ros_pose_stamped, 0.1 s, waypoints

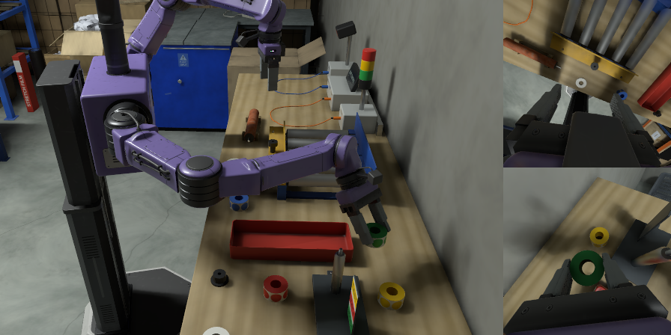R 620 -542 969, 30 -54 -79, -88 -47 -1, 55. L 489 3 1151, 0 0 -100, 0 -100 0, 94. Base. Camera 180 -1274 1649, 17 83 -53, 98 -20 0
right_pose: {position: {x: 0.6204, y: -0.5418, z: 0.9689}, orientation: {x: 0.809, y: -0.488, z: 0.282, w: 0.165}}
right_gripper: {position: 0.0546}
left_pose: {position: {x: 0.4892, y: 0.0030, z: 1.1511}, orientation: {x: -1.000, y: 0.000, z: 0.000, w: 0.000}}
left_gripper: {position: 0.0940}
base: {forward: 0.0000, left: 0.0000, turn_left: 0.000}

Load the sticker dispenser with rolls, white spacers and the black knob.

right_pose: {position: {x: 0.5391, y: -0.5871, z: 1.0210}, orientation: {x: 0.807, y: -0.493, z: 0.277, w: 0.168}}
right_gripper: {position: 0.0446}
left_pose: {position: {x: 0.4894, y: 0.0034, z: 1.1510}, orientation: {x: -1.000, y: 0.000, z: 0.000, w: 0.000}}
base: {forward: 0.0002, left: 0.0000, turn_left: 0.001}
